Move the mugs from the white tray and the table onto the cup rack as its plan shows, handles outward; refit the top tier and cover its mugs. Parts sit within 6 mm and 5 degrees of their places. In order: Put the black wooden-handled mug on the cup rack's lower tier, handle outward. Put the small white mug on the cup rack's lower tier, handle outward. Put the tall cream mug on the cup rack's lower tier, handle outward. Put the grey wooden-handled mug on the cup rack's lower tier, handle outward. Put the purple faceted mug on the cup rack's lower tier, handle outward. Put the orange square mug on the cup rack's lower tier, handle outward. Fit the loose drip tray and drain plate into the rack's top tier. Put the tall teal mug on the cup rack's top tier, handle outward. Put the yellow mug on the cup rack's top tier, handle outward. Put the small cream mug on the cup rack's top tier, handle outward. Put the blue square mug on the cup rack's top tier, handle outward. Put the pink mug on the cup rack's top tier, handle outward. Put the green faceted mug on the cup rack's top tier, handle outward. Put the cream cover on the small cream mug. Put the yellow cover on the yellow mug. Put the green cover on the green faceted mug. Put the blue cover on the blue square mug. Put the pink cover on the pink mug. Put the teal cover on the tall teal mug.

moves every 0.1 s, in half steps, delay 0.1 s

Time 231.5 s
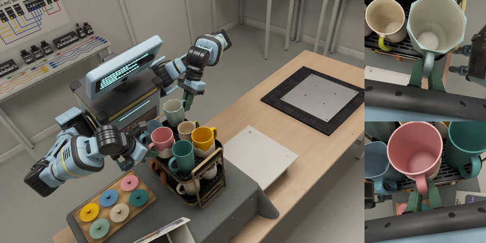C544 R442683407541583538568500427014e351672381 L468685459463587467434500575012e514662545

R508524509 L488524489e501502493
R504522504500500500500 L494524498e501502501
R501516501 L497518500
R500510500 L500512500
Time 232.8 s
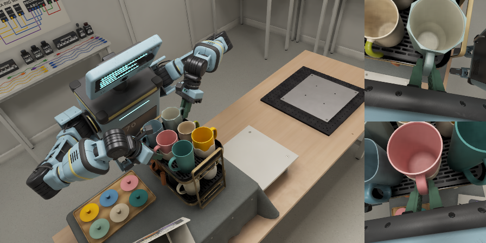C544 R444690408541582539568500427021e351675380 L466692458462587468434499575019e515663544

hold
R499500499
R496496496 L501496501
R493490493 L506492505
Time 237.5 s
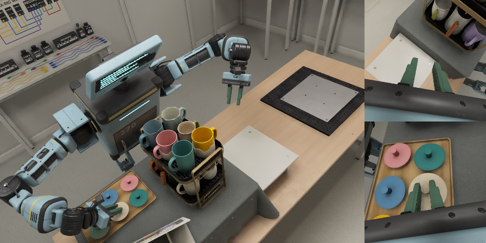C544 R392740387543571556579500439017e299701390 L520696472477582448408500540031e516680570

R535398518500504500500e525474484
R547388526500506500500
R554386529500508500500
R557386532500508500500
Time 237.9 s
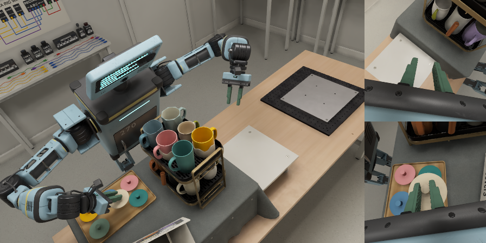C544 R398719391545571555577500436017e304696387 L520697472477582448408500540031e516680570

R559384533501508499500
R559386533501506499500e561454480
R560384532500506500500
R559384533500508500500
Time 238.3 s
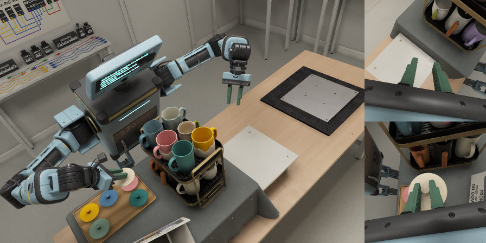C544 R411694398548571552573501432017e317688382 L520696472477582448408500540031e516680570

R559384533500508500500
R559386533499508499500
R562392536500508497500e576428511
R569414540501510499500e570434517
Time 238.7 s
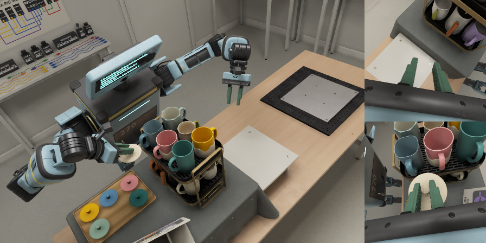C544 R423669405550571549570501428017e334675380 L520696472477582448408500540031e516680570

R578438545500512500500e572440521
R591472551499512499500
R603496559499514499500
R608516562500514500500
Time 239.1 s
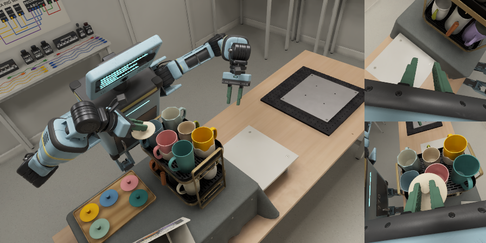C544 R440655415554571545564501423017e350662385 L520696472477582448408500540031e516680570

R610524563501514499500
R598532555500514497500e564484525
R582538546499512499500e552490522
R554540532499508499500e535500512
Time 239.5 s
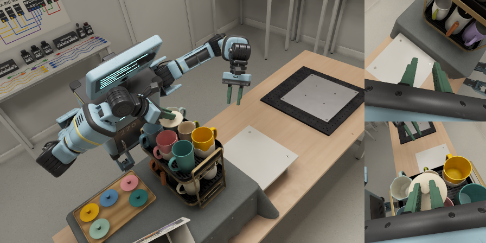C544 R463659428558571540556501417017e367658390 L520696472477582448408500540031e516679570

R534542519e519508503
R515530508501502499500e505510497
R503522500
R499510499
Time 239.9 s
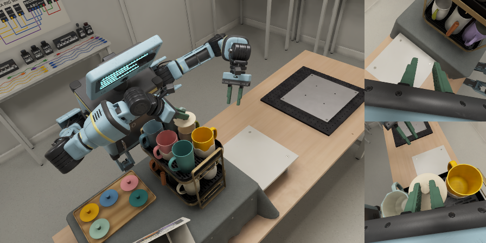C544 R472667433560571537552501415017e372659392 L520697472477582448408500540031e516680570

hold
hold
R501506499
R501512499
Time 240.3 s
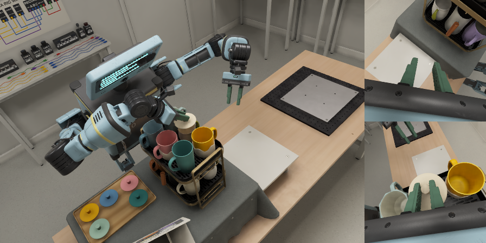C544 R472669433560571538552501415017e372659391 L520696472477582447408500540031e516680570

R500520497 L500500500
R499526499499500499500
R500528500
R500524500
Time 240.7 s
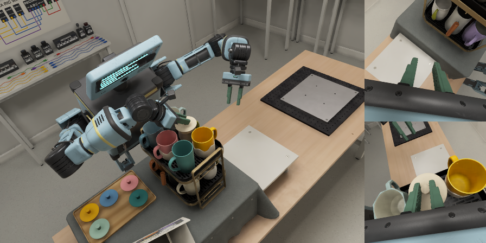C544 R472673433560571537552500415017e371661390 L520696472477582448408500540031e516680570

R500516500
R500510500
hold
hold
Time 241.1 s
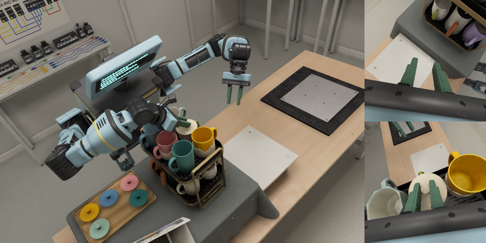C544 R472677433560571537552500415017e371663389 L520696472477582447408500540031e516680570

hold
R500500500499498501517
hold
R500500500500500500500
hold
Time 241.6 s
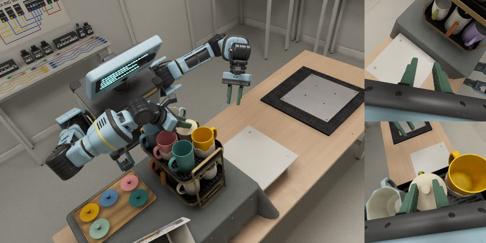C544 R472677433559571537553500415034e371663389 L520696472477582447408500540031e516680570

R499496499
R499490499
R494478498
R488464495
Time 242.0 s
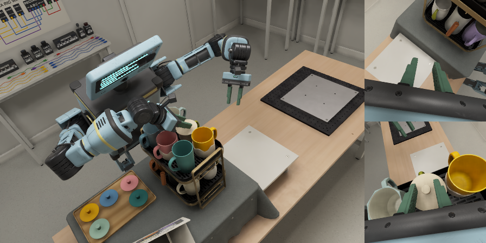C544 R472676433560571537553500415034e371663389 L520696472477582447408500540031e516680570

R474456487500498500500
R454458480500494500500
R430466470500488500500
R407484463501484501500e429516474
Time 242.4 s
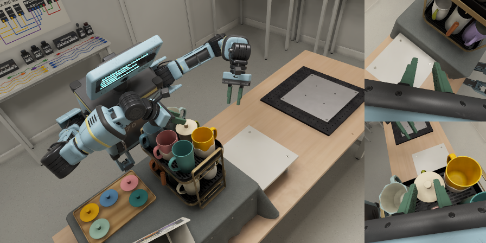C544 R466667430559571538554500416034e367661389 L520696472477582447408500540031e516680570

R391502459501480501500
R383510457500478500500
R378516456501478501503
R378516456501476501500
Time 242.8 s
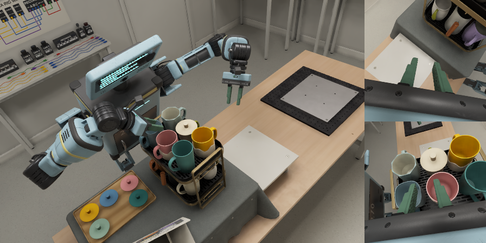C544 R440666420553571547567500425034e345669381 L520696472477582447408500540031e516680570

R380522457501476501500e410542492
R386532460501478501500e409540500
R393548461499480501500
R400566465499480501500
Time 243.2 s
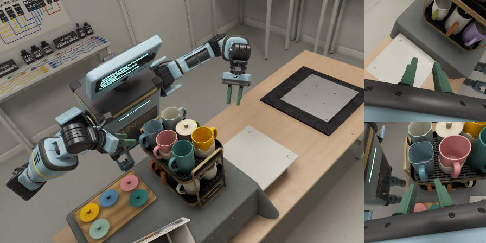C544 R418671412546570554576500436037e330676380 L520696472477582447408500540031e516680570

R407582466501482501500
R413588468501484501500 L500500500
R413594468500484503500
R415594469500484503500
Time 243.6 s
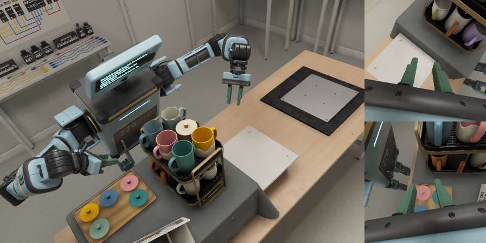C544 R397687405539570559584500446037e311688384 L520696472477582447408500540031e516680570

R415592469500484500500
R415592469500484500500
R415594469499484501500
R416592468499484501500
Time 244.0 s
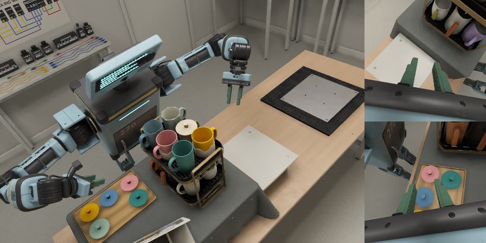C544 R379708398532570564590500456037e296695392 L520696472477582447408500540031e516680570

R422586470501484501503
R431576476501486501500
R447558482499490501500
R464538486499494501500
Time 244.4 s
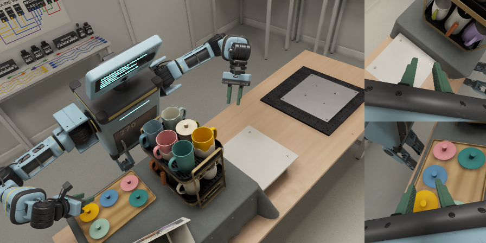C544 R362726392524570567594500466040e287697399 L520696472477582447408500540031e516680570

R481520494
R493508496499498501500
hold
hold
